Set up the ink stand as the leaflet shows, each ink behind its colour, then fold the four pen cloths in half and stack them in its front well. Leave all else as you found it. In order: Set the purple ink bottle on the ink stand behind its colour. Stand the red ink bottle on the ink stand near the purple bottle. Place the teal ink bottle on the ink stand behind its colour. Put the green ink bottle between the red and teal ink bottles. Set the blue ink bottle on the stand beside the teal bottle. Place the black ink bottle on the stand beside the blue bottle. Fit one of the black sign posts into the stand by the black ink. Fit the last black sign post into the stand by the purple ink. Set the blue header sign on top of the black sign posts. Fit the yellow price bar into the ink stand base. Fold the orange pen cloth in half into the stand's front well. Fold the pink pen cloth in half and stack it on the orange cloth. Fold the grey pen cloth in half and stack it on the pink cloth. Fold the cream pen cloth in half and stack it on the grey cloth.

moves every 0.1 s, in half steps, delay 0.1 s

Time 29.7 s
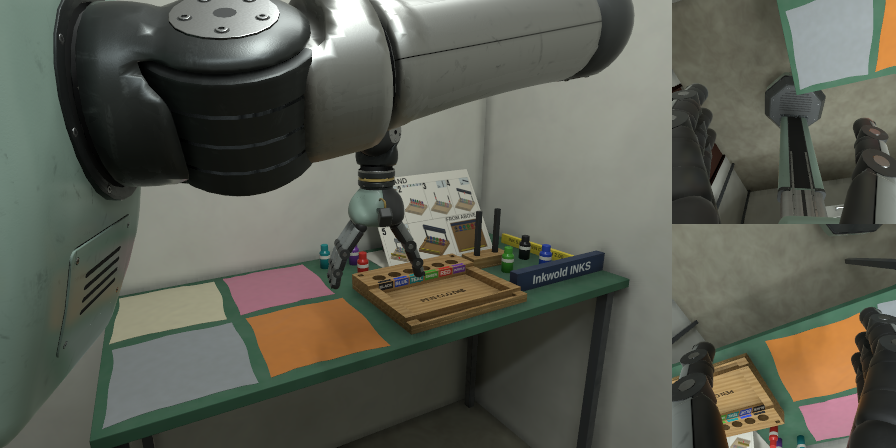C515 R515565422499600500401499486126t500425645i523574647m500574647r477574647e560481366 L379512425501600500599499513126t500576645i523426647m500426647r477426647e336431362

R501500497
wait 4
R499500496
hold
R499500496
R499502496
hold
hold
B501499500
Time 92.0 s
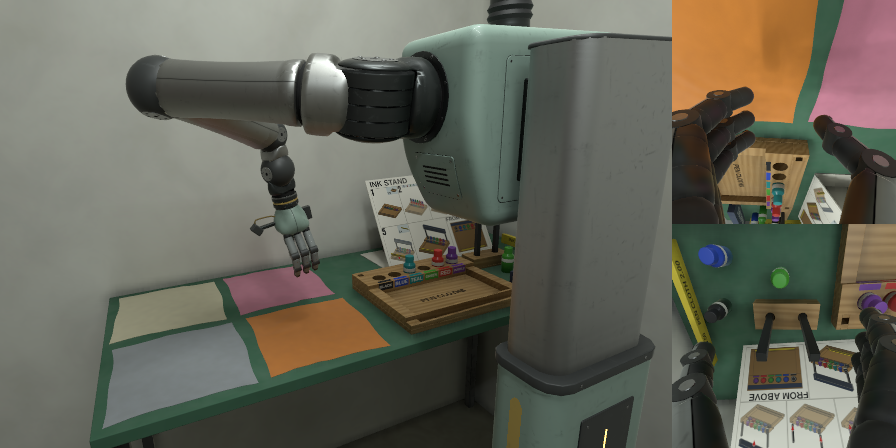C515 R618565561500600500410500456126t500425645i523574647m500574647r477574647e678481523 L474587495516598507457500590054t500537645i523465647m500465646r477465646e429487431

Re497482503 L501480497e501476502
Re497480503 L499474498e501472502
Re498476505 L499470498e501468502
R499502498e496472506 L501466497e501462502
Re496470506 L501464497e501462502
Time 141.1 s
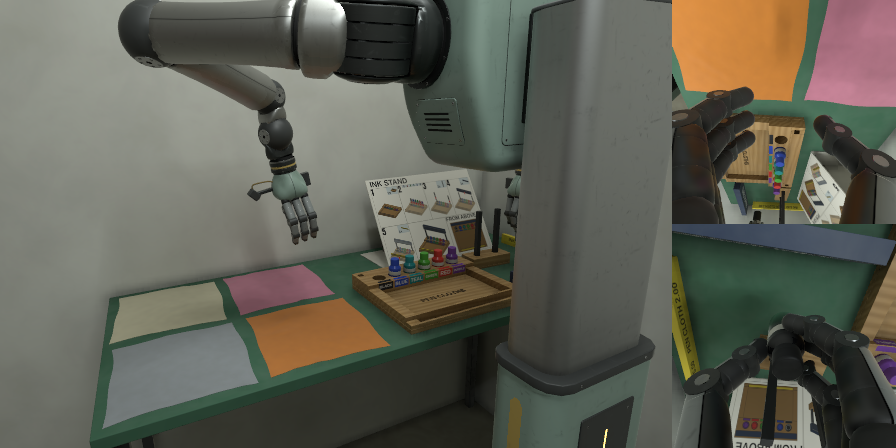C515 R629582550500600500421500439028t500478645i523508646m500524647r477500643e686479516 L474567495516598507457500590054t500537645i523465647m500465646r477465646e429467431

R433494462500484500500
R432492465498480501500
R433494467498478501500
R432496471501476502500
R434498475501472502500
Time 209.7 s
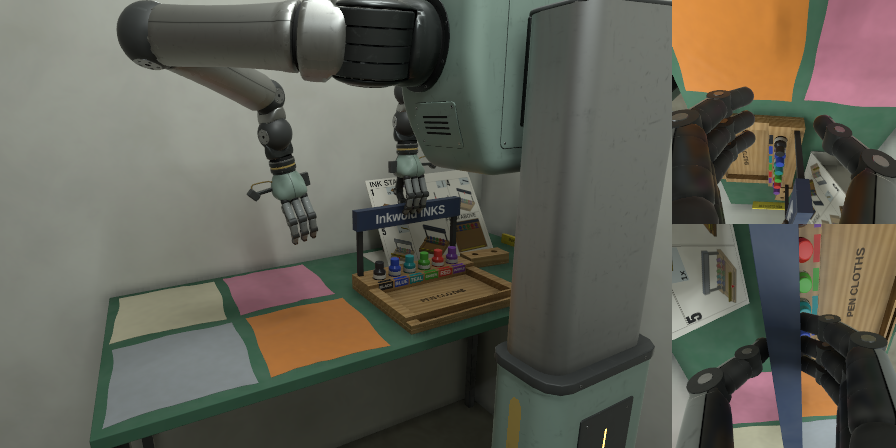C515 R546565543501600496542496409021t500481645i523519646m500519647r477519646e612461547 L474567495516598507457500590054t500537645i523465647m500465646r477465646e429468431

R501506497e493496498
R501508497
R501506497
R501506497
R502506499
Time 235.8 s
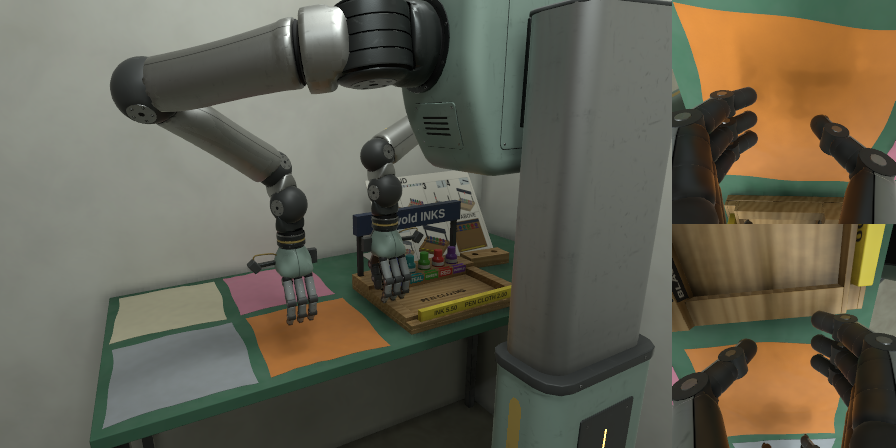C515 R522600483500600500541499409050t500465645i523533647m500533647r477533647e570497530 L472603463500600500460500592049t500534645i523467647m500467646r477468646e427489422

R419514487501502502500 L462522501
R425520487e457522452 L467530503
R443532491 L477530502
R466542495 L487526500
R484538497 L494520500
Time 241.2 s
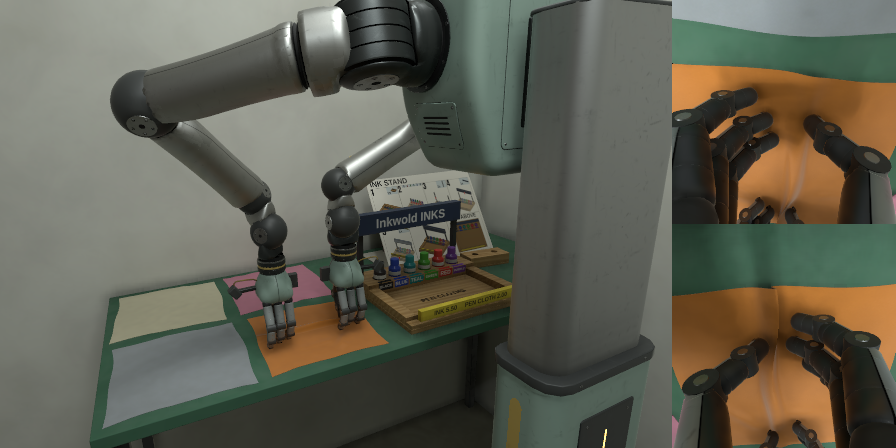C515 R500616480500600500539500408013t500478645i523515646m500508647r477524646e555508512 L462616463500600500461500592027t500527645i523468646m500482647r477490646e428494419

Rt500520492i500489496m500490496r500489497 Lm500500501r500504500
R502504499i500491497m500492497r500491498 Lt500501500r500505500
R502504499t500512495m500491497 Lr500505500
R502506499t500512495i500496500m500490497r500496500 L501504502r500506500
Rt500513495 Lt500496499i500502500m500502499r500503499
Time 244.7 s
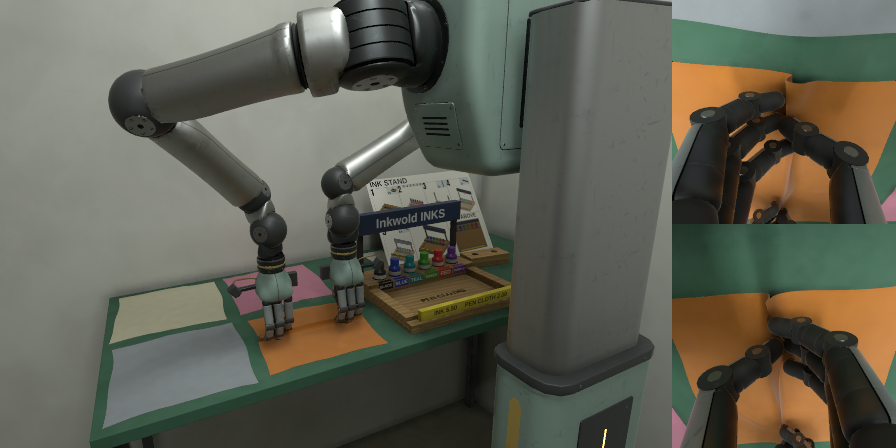C515 R500614480500600500539500408000t500491643i523496642m500507648r477505642e555507513 L462615463500600500461500592000t500504640i523491643m500493647r477510642e428494419

R502472499r500499500 L504472501m500514494
R502470499i500499500 L503470501
R502470499t500512494 L500470500t500492496
R502472499i500499500r500499500 L502472499t500509505i500494504m500503499r500490505
R503484501 L504484499t500505505i500497504r500486505
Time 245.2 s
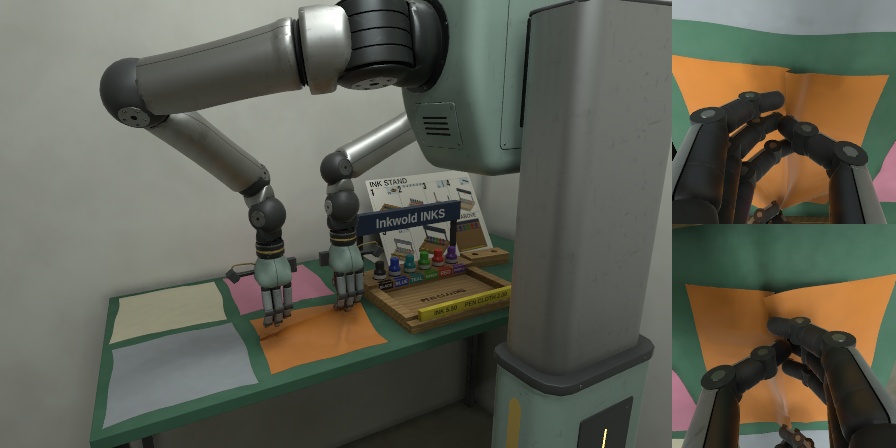C515 R500606480500600500539500408000t500498640i523495642m500508650r477504642e556503515 L462607463500600500461500592000t500503640i523491643m500493647r477510642e427490416

Ri500499500 Li500499503
R504500499r500499500 Lt500500503i500503501
Ri500499500 Lt500497501i500505500
R502502499 Li500505500
Rr500499500 Li500505500
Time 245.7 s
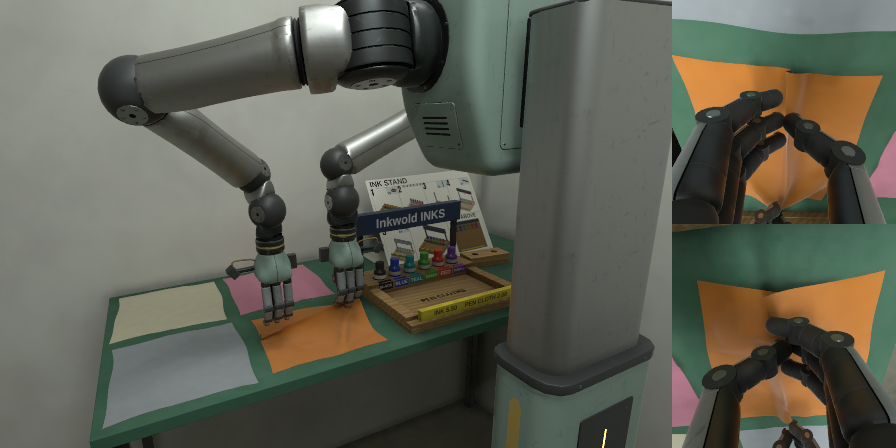C515 R500604480500600500539500408000t500498640i523494642m500508650r477503642e556502516 L462605463500600500461500592000t500508645i523491647m500493648r477496647e427489415

Rt500509496 L502500499t500497499i500501500r500501500
Lt500496498i500501499m500505498r500501499
Rt500510495i500499499
hold
Rr500499500
Ri500499500
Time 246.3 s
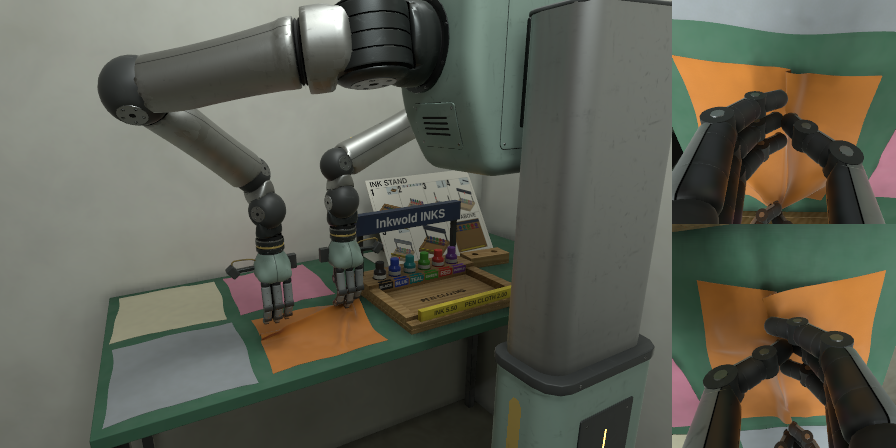C515 R500604480500600500539500408000t500499640i523493641m500509650r477502642e556502516 L462605463500600500461500592000t500506645i523494646m500492648r477497646e427489415

hold
Lm500505498
hold
Lt500498499
L504502499t500500499i500498500m500502498r500498500
L504504499t500513501i500487502m500490500r500486502
Lt500529501i500474502m500478500r500469502
L502506499t500534501i500471501m500473500r500465501
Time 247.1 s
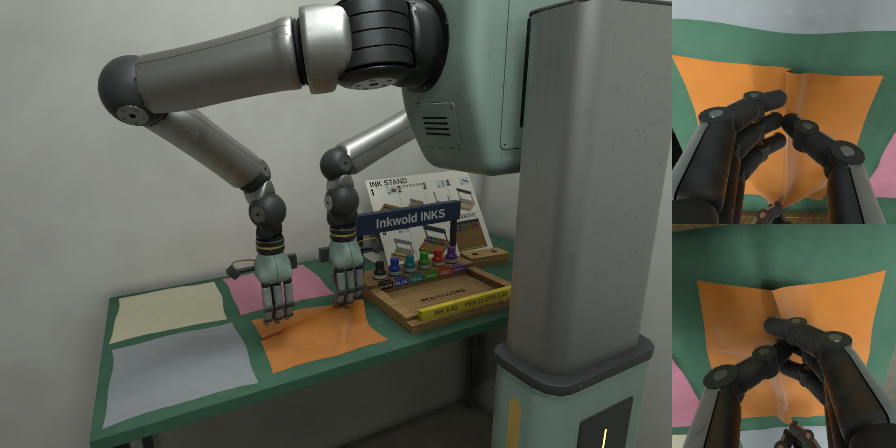C515 R500604480500600500539500408000t500499640i523492642m500509650r477501642e556502516 L462605463500600500461500592000t500508645i523491646m500491647r477495646e427489415

L502508499t500530499m500472499
L504508499i500484499r500484499
L504508499t500509499m500490499
L504510499r500496499
L504510499
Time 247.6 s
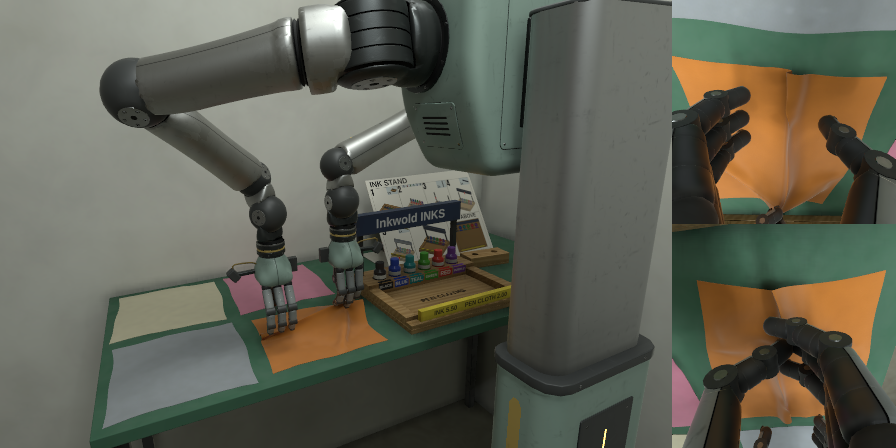C515 R500604480500600500539500408000t500499640i523492642m500509650r477501642e556502516 L462607463500600500461500592066t500542645i523461647m500459647r477460647e427490416

L504510499
L504510499
L504510499
L504510499
L504510499
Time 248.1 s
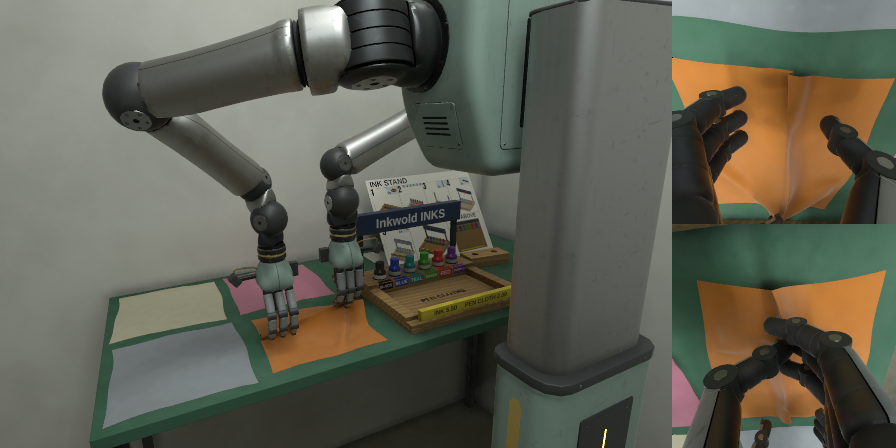C515 R500604480500600500539500408000t500499640i523492642m500509650r477501642e556502516 L463610463500600500461500592067t500543645i523458647m500458647r477458646e427491417

L504510499
R502500499 L504508499
L504508499
L504508499
L504506499
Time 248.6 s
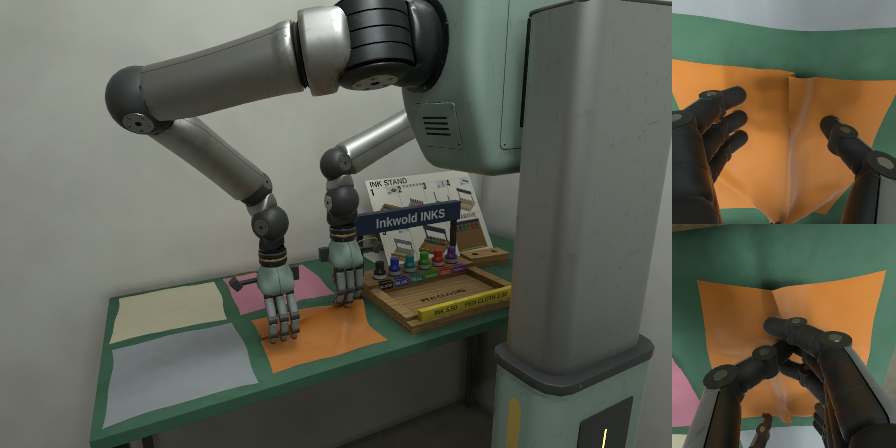C515 R500604480500600500539500408000t500499640i523492642m500509650r477501642e556502516 L463612463500600500461500592067t500543645i523458647m500458647r477458646e427492418

L502504499
L502504499
hold
hold
hold
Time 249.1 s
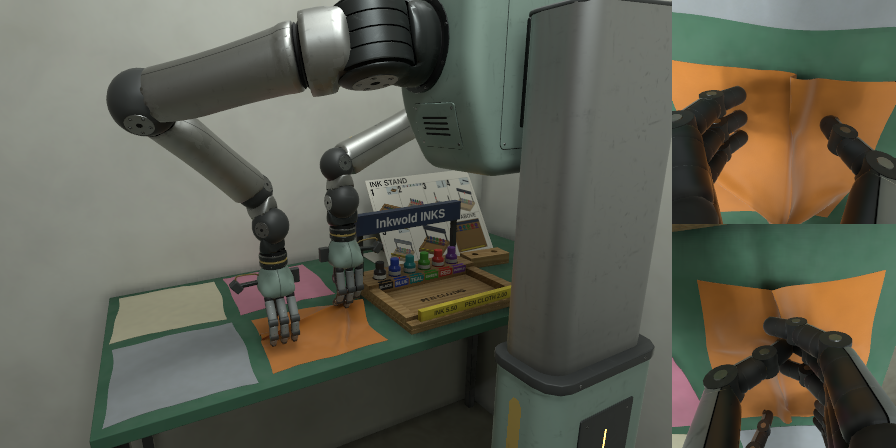C515 R500604480500600500539500408000t500499640i523492642m500509650r477501642e556502516 L463613463500600500461500592067t500543645i523458647m500458647r477458646e427493418

L502506499
L502512499
L504512499
L504508499
L502506499
L502506499
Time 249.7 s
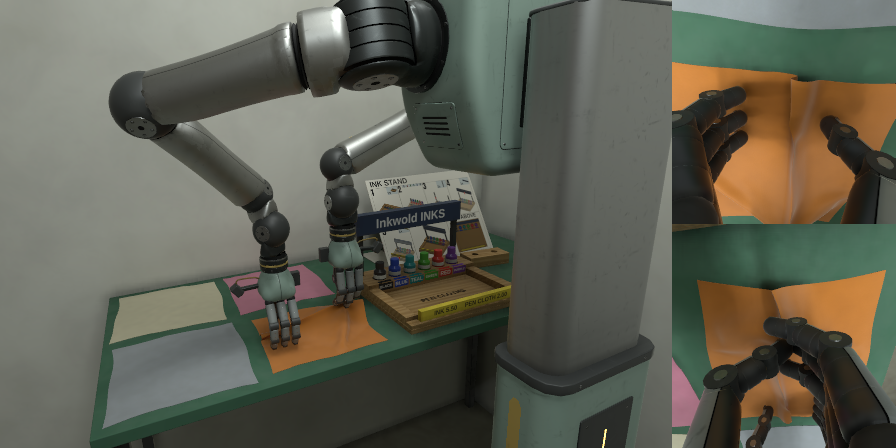C515 R500604480500600500539500408000t500499640i523492642m500509650r477501642e556502516 L463615463500600500461500592067t500543645i523458647m500458647r477458646e428494419

L502506499
L502506499
L502506499
hold
hold
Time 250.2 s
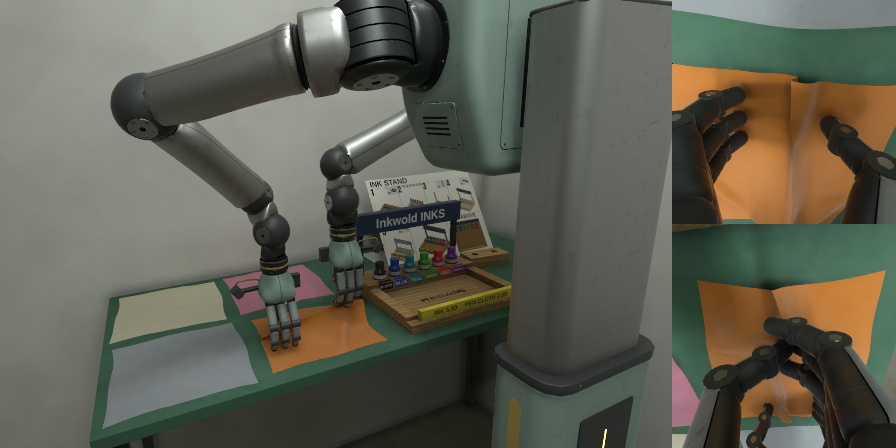C515 R500604480500600500539500408000t500499640i523492642m500509650r477501642e556502516 L463616463500600500461500592067t500543645i523458647m500458647r477458646e428495419

L502506499500500500500
L502506499497500499500
L502504499497500499500
Lt500501500
L502506499
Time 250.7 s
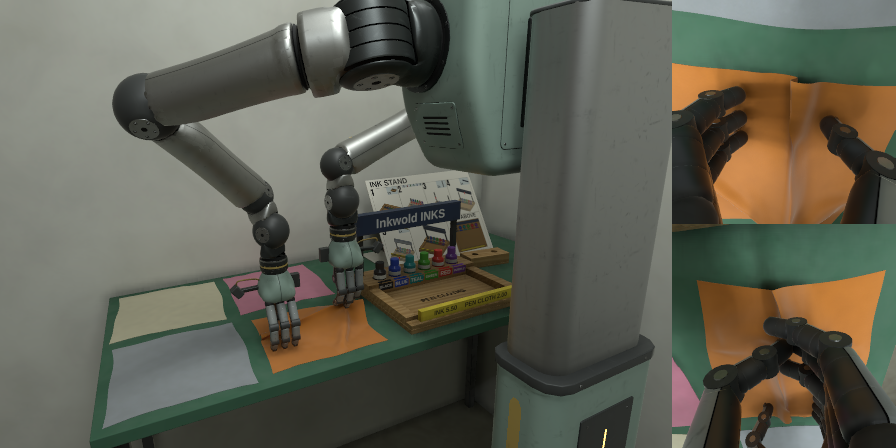C515 R500604480500600500539500408000t500499640i523492642m500509650r477501642e556502516 L463616463501600498461502592067t500543645i523458647m500458647r477458646e428495420

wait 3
Lt500497500i500503500m500503500r500503500
Lt500494500i500506500m500506500r500506500
Lt500490500i500510500m500510500r500510500
Lt500488500i500512500m500512500r500511500
Lt500499500i500512500m500512500r500512500
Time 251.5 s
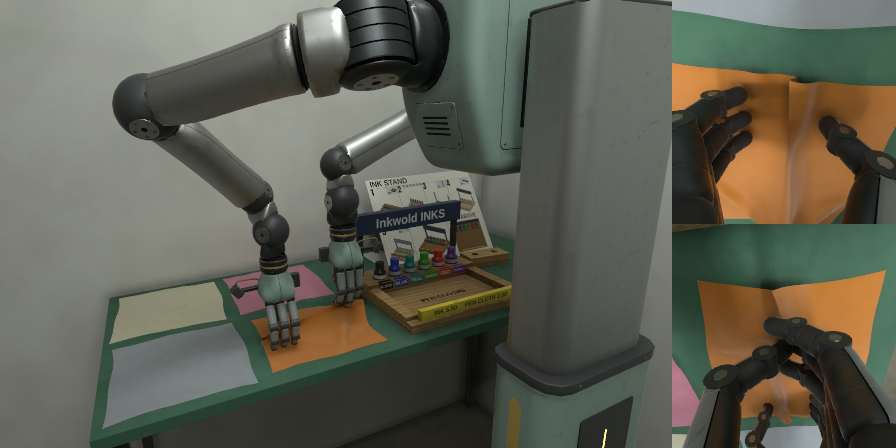C515 R500604480500600500539500408000t500499640i523492642m500509650r477501642e556502516 L463616463501600499461502592059t500541645i523461647m500464647r477464646e428495420

Lt500501500i500512500m500512500r500512500
Li500512500m500505500r500505500
Lt500501500i500512500m500505500r500505500
Lt500496500i500502499m500501500r500500499
L501504502t500490499i500503498m500503499r500502499
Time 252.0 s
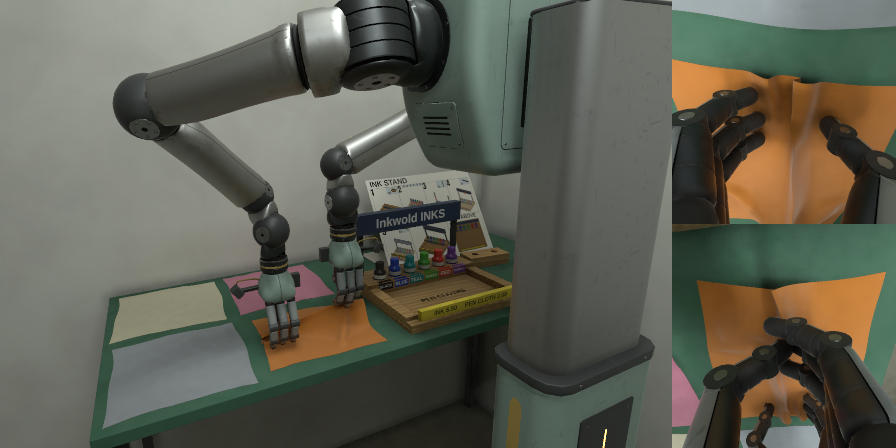C515 R500604480500600500539500408000t500499640i523492642m500509650r477501642e556502516 L464616463501600498461502592049t500543645i523469648m500476647r477476647e428495420

Lt500486499i500505498m500504499r500504499
Lt500487499i500505499m500505499
L504504494t500488498i500505499m500505499r500505499
Lt500490498i500505499m500505499r500505499
Lt500491498i500505499m500505499r500505499
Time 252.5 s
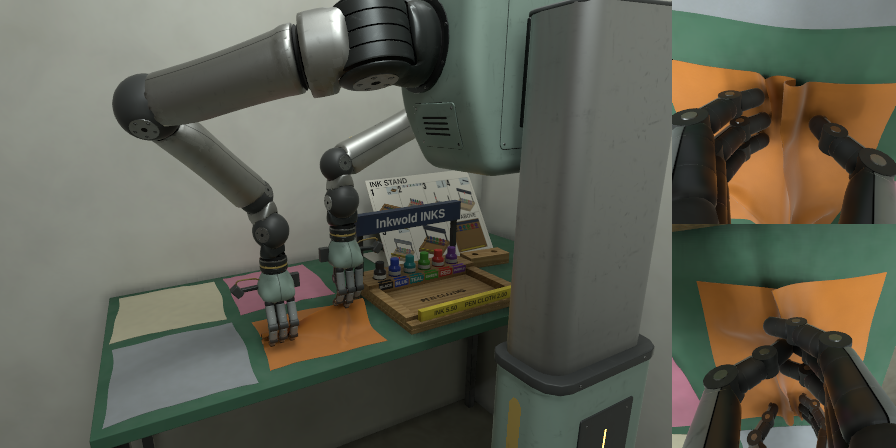C515 R500604480500600500539500408000t500499640i523492642m500509650r477501642e556502516 L463616463501600498461502592032t500531644i523475645m500481646r477480645e428495420

Lt500493499i500505500m500505500r500505500
Lt500494499r500504500
L502502499t500495500i500504500m500504500r500504500
Lt500495500i500504500m500504500r500504500
Lt500495500i500504500m500504500r500504500
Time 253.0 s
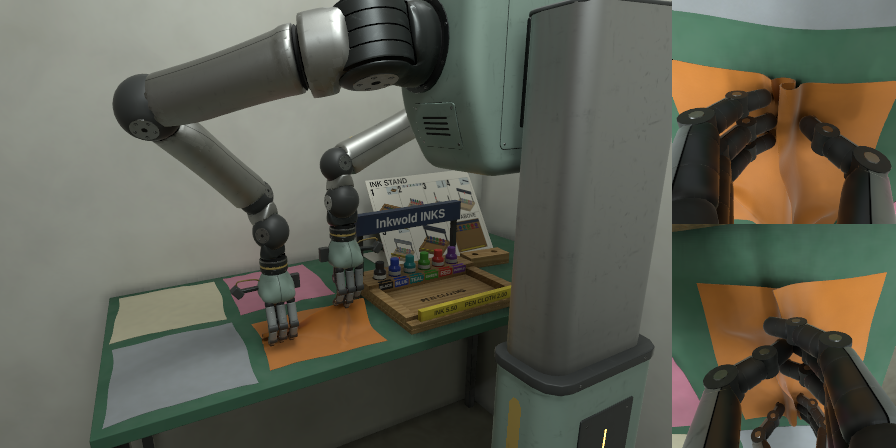C515 R500604480500600500539500408000t500499640i523492642m500509650r477501642e556502516 L463616463501600498461502592019t500523643i523481645m500486645r477486645e428495420

Lt500498500
Lt500500501r500502501
Lt500502501i500501501
Lm500503500
Lt500497500i500503500m500505500r500503500
Lt500492497i500506498m500507498r500506498
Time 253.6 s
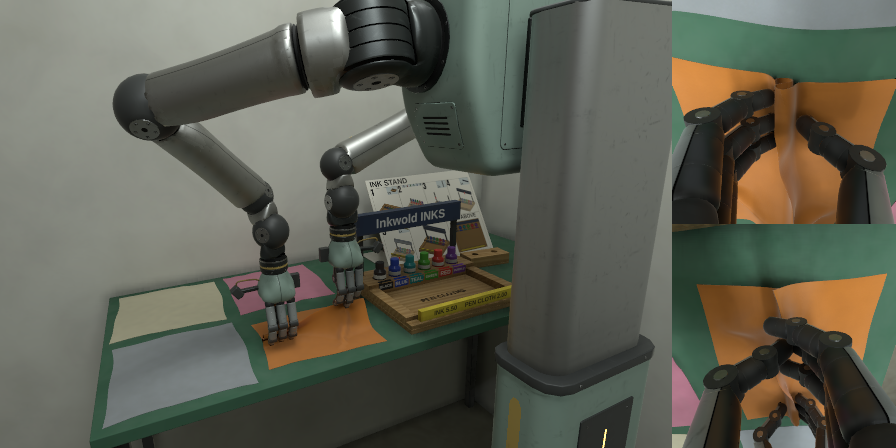C515 R500604480500600500539500408000t500499640i523492642m500509650r477501642e556502516 L463616463501600498461503592013t500520643i523484646m500490646r477489646e428495420

L501504502t500490497i500507498m500507498r500507498
Lt500491497i500507498m500506498r500507498
L502502499t500493498i500505499m500505499
L502502499t500495499i500504500r500504499
L502504499t500495499i500503500m500505499
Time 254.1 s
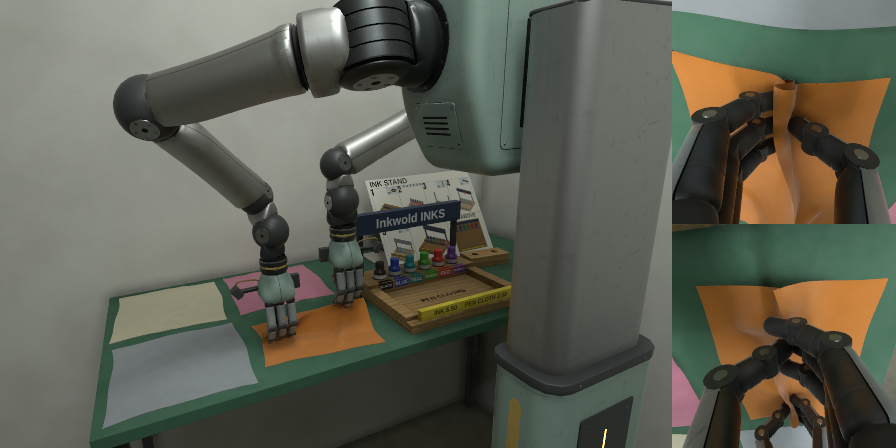C515 R500604480500600500539500408000t500499640i523492642m500509650r477501642e556502516 L463617463501600498461502592000t500512641i523491644m500495645r477497644e428495420

Li500503500m500506499r500503500
Lt500494499
Lt500494498i500503500m500507498r500502500
Lt500493498r500502500
L503504497i500503500m500508498r500502500
Lt500492497
Lm500509497r500502499
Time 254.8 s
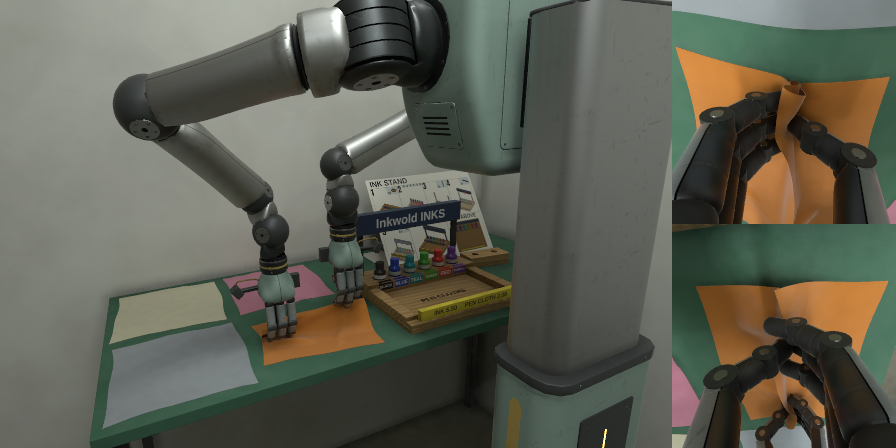C515 R500604480500600500539500408000t500499640i523492642m500509650r477501642e556502516 L463616463501600498461502592000t500512642i523496644m500495646r477501644e428495420

L502504499i500502499r500502499
Lt500491497m500509497
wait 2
Lm500510497r500502500
R502500499 L503502497t500491496i500501500
R502494499 L503498497
R502488499 L503490497t500490496
R504482501 L502480499503500501500i500501500m500511496r500502499
R504476501 L502472499i500502500
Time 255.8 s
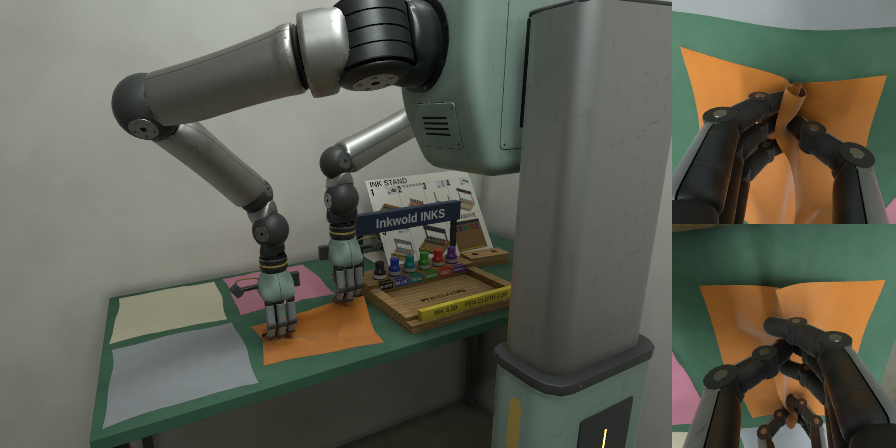C515 R500603480500600500539500408000t500499640i523492642m500509650r477501642e556501516 L463615463501600498461502592000t500511643i523498644m500495647r477503644e428494420

R504470501 L504466499m500512495
R506468500 L504464501503500501500
R509470501502498499500 L504464501m500513495r500502500
R510470503504498501500 L506464500503498501500t500491496
R512470504 L511464502503498501500
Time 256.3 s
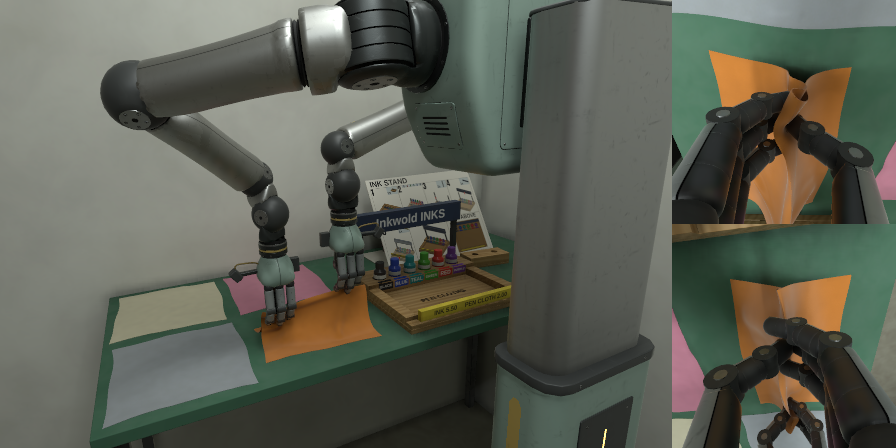C515 R501595481500600500540500408000t500499640i523492642m500509650r477501642e556497519 L464606463500600500461500592000t500510643i523500644m500494648r477504643e427490415

R515470505503500503500e503462514 L514466503503500501500t500490496i500501500r500502499
R517470505503500503500e500450513 L515466507505500502500
R515472505504500501500 L517466505
R514472503504500501500 L516466503503498503500m500514494r500502499
R514470503e503464508 L515466505505498502500
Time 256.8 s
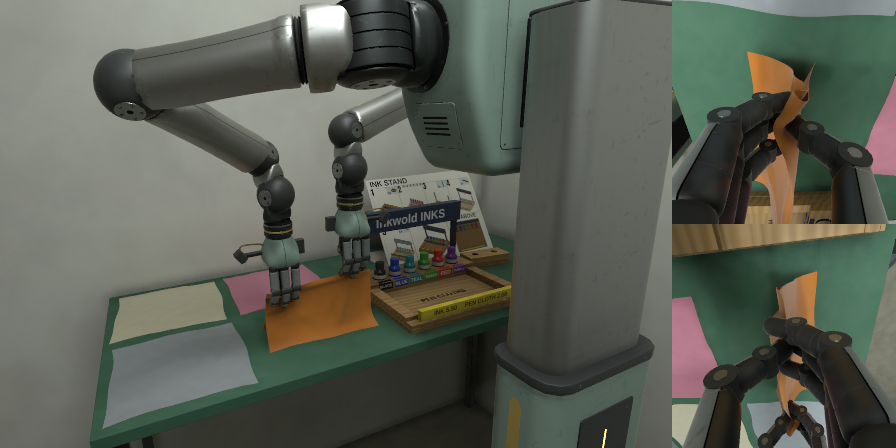C515 R504586482498600504540504408000t500499640i523492642m500509650r477501642e557487522 L467596464499600504460496592000t500510643i523501644m500494649r477505644e426487413

R517470505503498501500e503452508 L515466505i500501500
R515474507504498501500e505462507 L515470505503500501500
R514478503503500501500e507478508 L514474503503500503500
R510482503503500501500e504482505 L511480502t500490496
R509488501e501478502 L510486503e498490507
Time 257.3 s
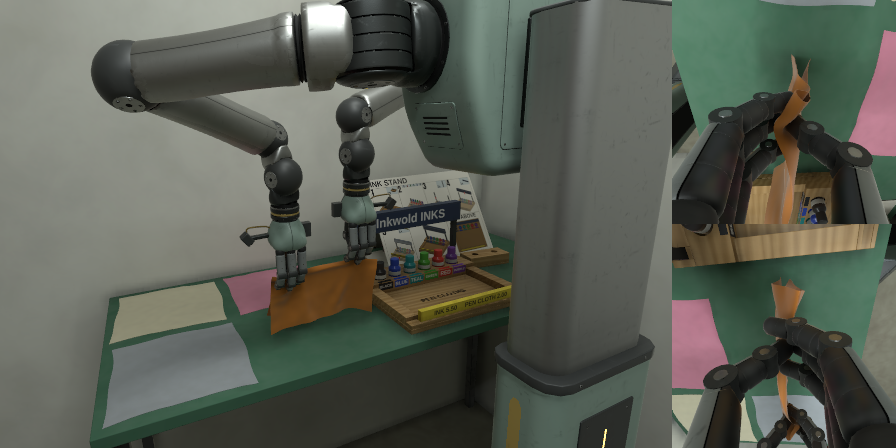C515 R507578484497600507540508409000t500499640i523492642m500509650r477501642e558479524 L470587466497600507460492591000t500510643i523501644m500494649r477506643e426484414

R506492500e500480500 L507492502502498499500e501490504
Re501490502 L504496501
L503500497500500500500
R502500499
hold
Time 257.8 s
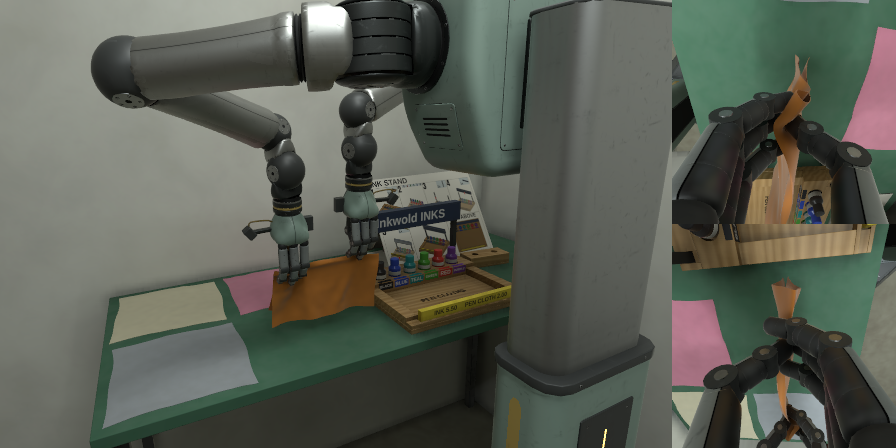C515 R508576484497600508541508409000t500499640i523492642m500509650r477501642e559475524 L471584466497600508459491591000t500510643i523501644m500494649r477506643e426483414

hold
hold
hold
hold
hold
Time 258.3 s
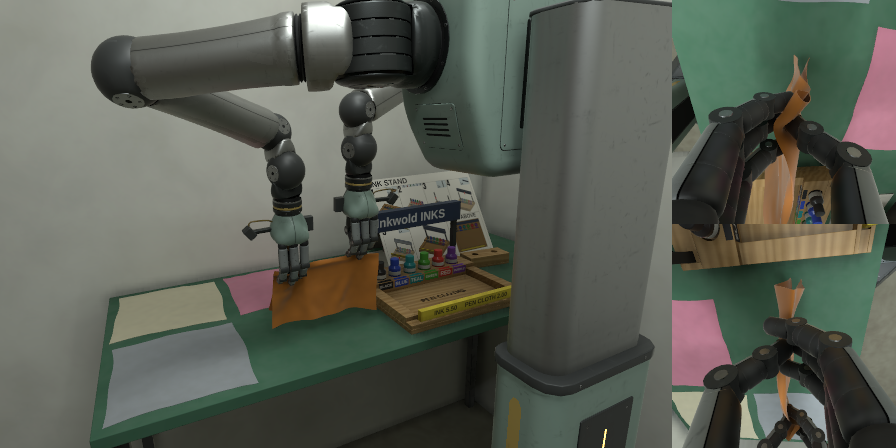C515 R508576484497600508541508409000t500499640i523492642m500509650r477501642e559475524 L471584466497600508459491591000t500510643i523501644m500494649r477506643e426483414

hold
hold
hold
hold
hold
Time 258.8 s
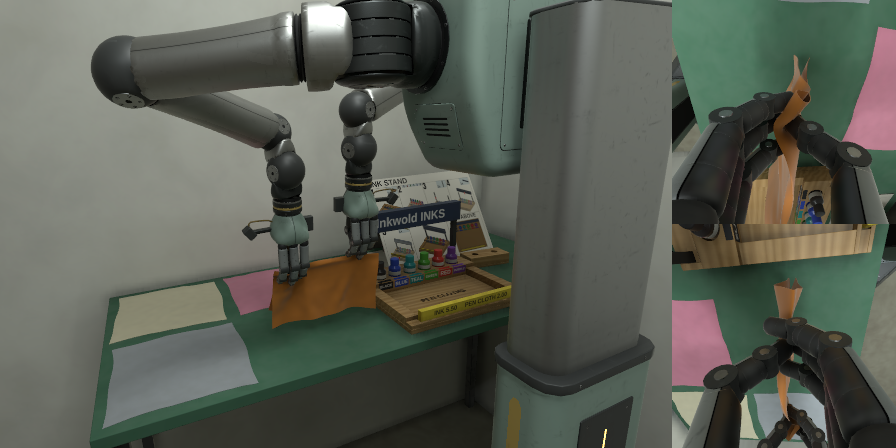C515 R508576484497600508541508409000t500499640i523492642m500509650r477501642e559475524 L471584466497600508459491591000t500510643i523501644m500494649r477506643e426483414

hold
hold
hold
hold
R510496503501500502500 L508494504501500502500
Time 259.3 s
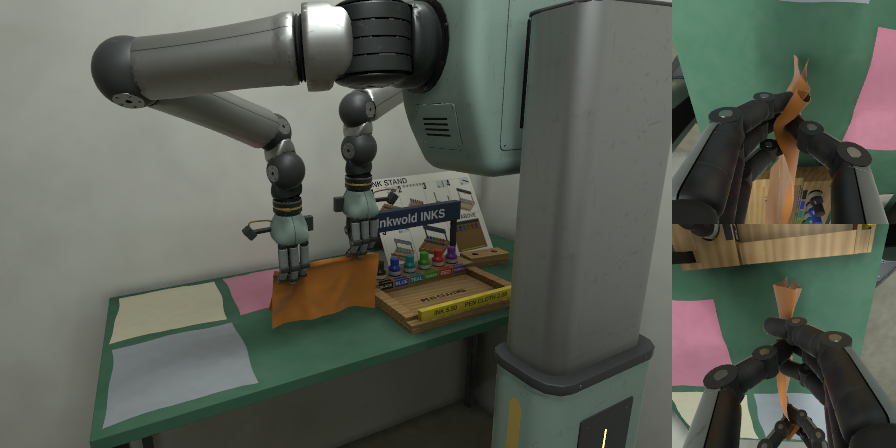C515 R508576484497600508541508409000t500499640i523492642m500509650r477501642e559475524 L471584466497600508459491591000t500510643i523501644m500494649r477506643e426483414

R517492507503498503500 L515486507
R528488513505498502500e512468509 L523478511503498501500
R538484516505498502500e517452511 L529474515505498502500
R545486520e528462520 L538476518505498502500
R552494526503500501500 L549482523503498503500
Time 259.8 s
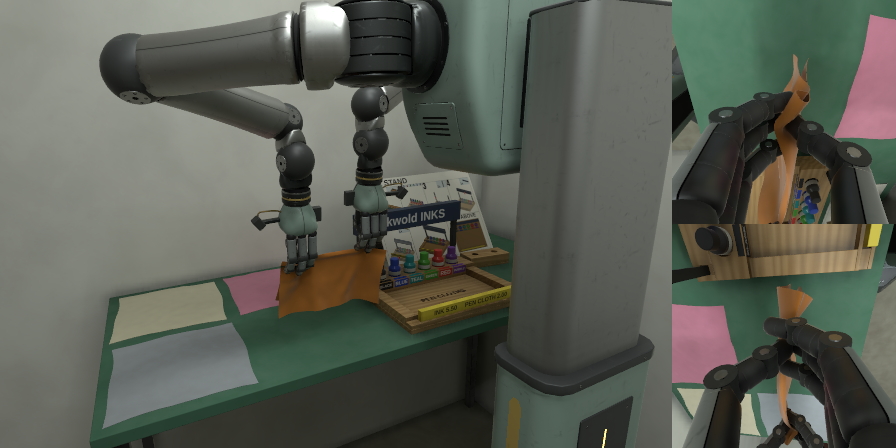C515 R514573487494599511542512410000t500499640i523492642m500509650r477501642e561469526 L476579469495599511458488590000t500510643i523501644m500494649r477506643e426481419

R556498531503500501500 L553490528
R556500531 L554496527503500501500e524486585
R554502527503500501500 L554500525e527476586
R554502527 L554502525503500501500
R554502527502500499500 L554502525503500501500e535492581
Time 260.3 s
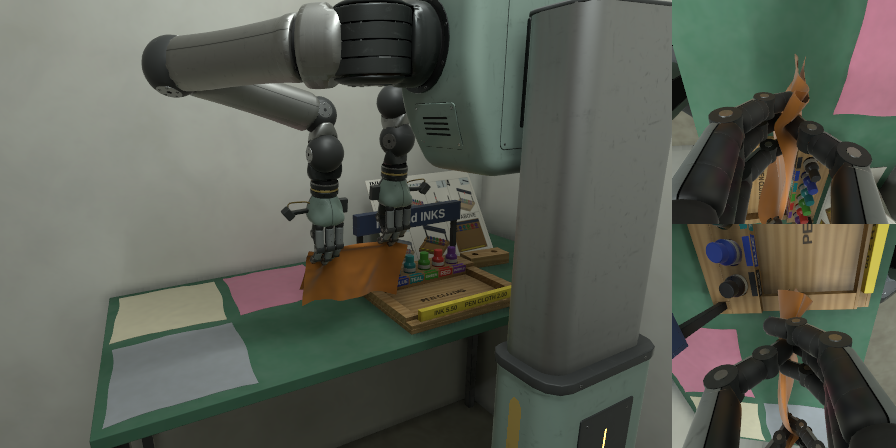C515 R528572495493599513542515410000t500499640i523492642m500509650r477501642e573466534 L490577477494599513458486590000t500510643i523501644m500494649r477505644e432478442

R554502527502500499500 L554500527e544478582
R553502528503500501500 L554502527503500501500e550480580
R553502528503500501500 L554502525503500501500e548494570
R553502528 L554500525e550492563
R553502528503500501500 L554502525503500501500e559478564
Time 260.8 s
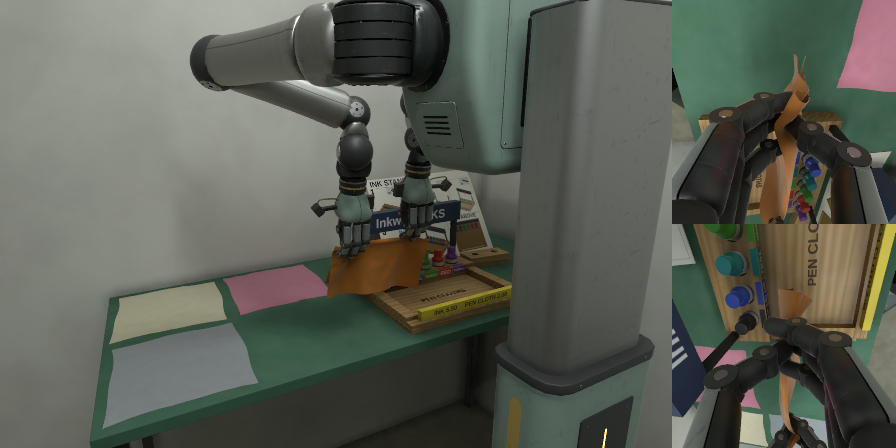C515 R543572504492599515542517411000t500499640i523492642m500509650r477501642e586464541 L505577485493599515458484589000t500510643i523501644m500494649r477505644e444475464

R551502530504500501500 L553502528e559476557
R549502531e561506516 L551502530503500501500
R548502534e574510518 L553502528
R548504534e578504515 L553504528502500499500
R548504534503500501500e573500508 L551504530e557484539
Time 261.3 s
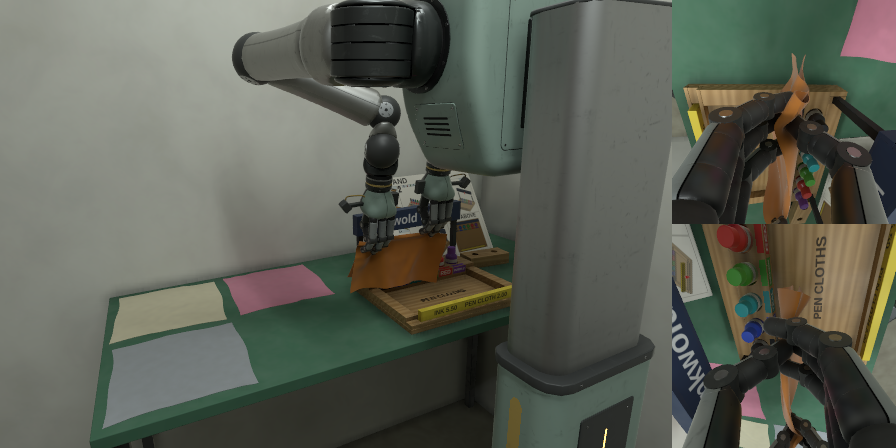C515 R556572513492598516542518411000t500499640i523492642m500509650r477501642e604465546 L520577493492598516458482589000t500510643i523501644m500494649r477505644e460472479

R548502532e572498506 L551504529503500501500e566476536
R547504530503500501500e575498501 L551502529e556490533
R546504532 L551502529503500501500e552502526
R546504532 L549506529e546506522
R541508532503500501500 L548510527e543510519
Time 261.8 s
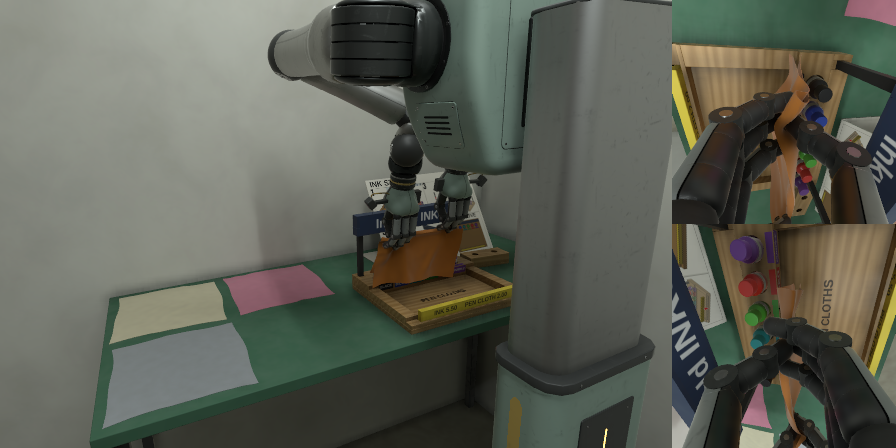C515 R569573523491598518542520411000t500499640i523492642m500509650r477501642e624465547 L534578502491598518458480589000t500510643i523501644m500494649r477505644e477470489

R531516527e561522493 L536516523504500501500e539512514
R519522523504500501500e540528494 L524524519
R510522516 L513524512
R503516509503502501500 L505516507502502499500
R499508503 L501508502
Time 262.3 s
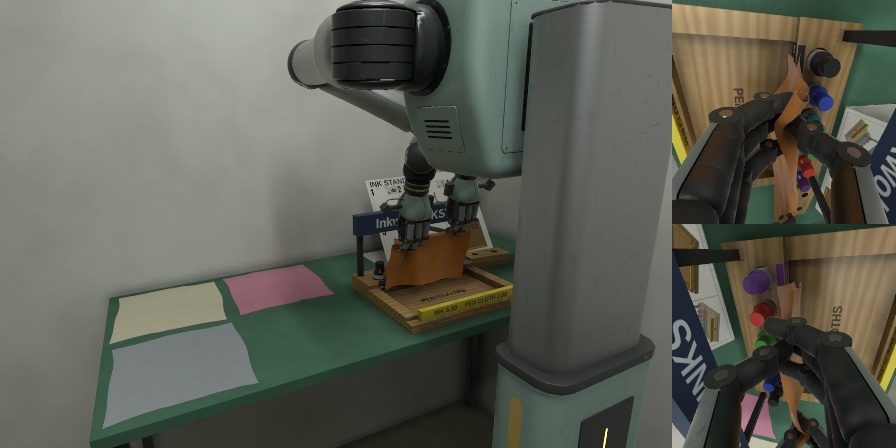C515 R576578530490597520542522412000t500499640i523492642m500509650r477501642e639470546 L542583508490598520458478588000t500510643i523501644m500494649r477506643e486475492

R499504498 Lr500502500
hold
hold
Lt500490495r500501499
hold
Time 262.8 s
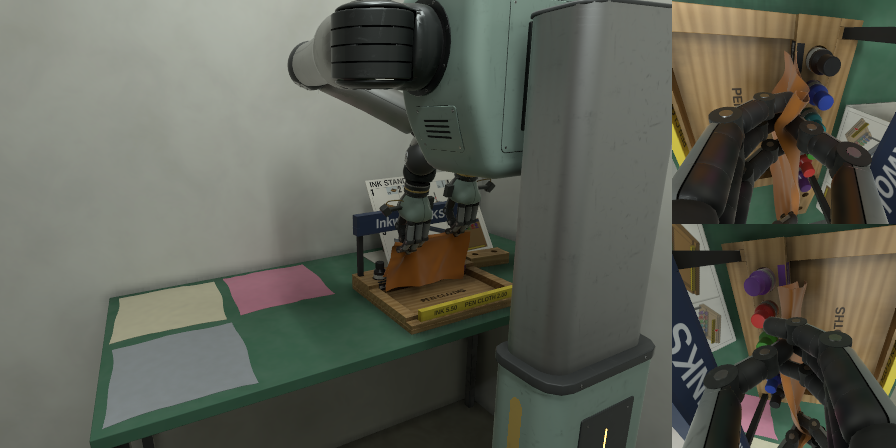C515 R576578530490597521541523412000t500499640i523492642m500509650r477501642e639471545 L542583508491597520459478588000t500510643i523501644m500494649r477507644e486475493

R499500496 L497502497
R496500495 L496502495
hold
R499502496
L499502498
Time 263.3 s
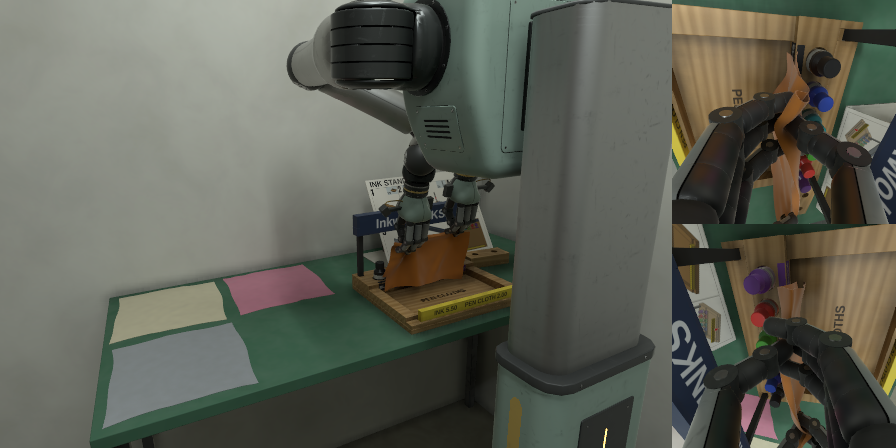C515 R576578530490597521541523412000t500499640i523492642m500509650r477501642e639471546 L541584508491597520459478588000t500510643i523501644m500494649r477507643e486475492

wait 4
R501504496 L501504496
R502508493 L502508493503498501500
R504514488 L503512490
R507518485502498499500e504528501 L505516490503500501500
R508520482e509536501 L504518488505500502500
